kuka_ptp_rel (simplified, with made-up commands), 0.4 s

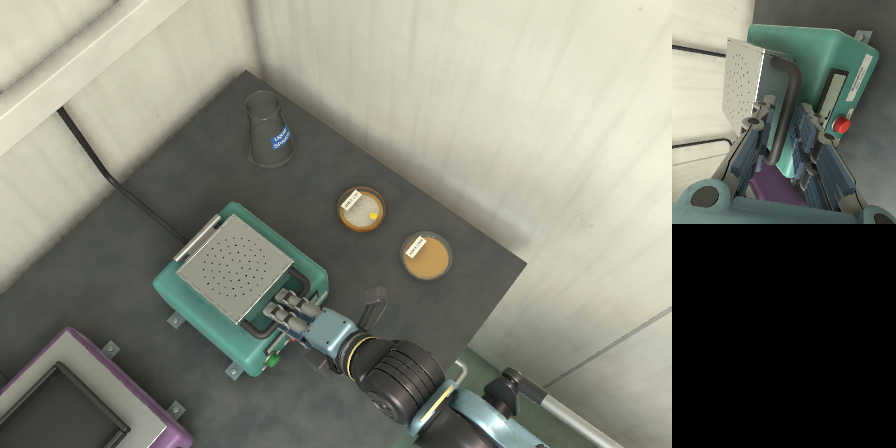R joints 4 -33 107 6 34 82, 721 -18 961, 82 0 -57, -57 -1 -82, 25. Camera 480 141 1884, 27 -32 -91, -77 -64 -1

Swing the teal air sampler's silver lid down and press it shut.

PTP_REL {A1 0.58, A2 -7.56, A3 -8.85, A4 0.81, A5 0.14, A6 -1.02}
GRIP(48.2)
